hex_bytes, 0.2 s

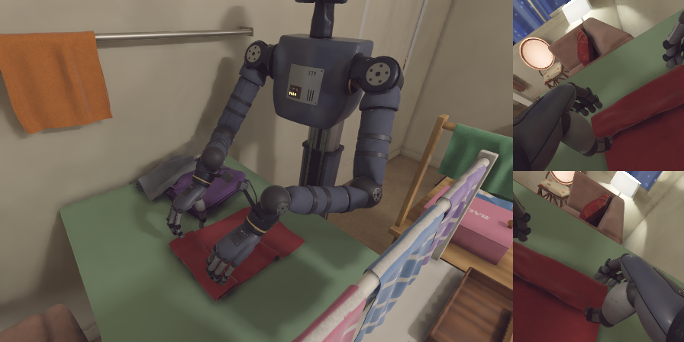R -179 570 586, 6 98 -18, -76 -8 -64, 51, tips 15 14 124, 21 80 125, 4 80 125, -13 80 122, -28 83 110. L -66 570 459, -17 98 8, 76 7 64, 51, tips 15 -14 124, 21 -80 125, 4 -80 125, -12 -80 122, -28 -83 109. Base. Camera 1441, 1 53 85, 100 -3 0

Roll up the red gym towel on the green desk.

7FF80D7FA8107FA80376F8008008008008008008008008008008008008008008008017F37FC7F07FF7FD77A800800800800800800800800800800800800800800800800800800
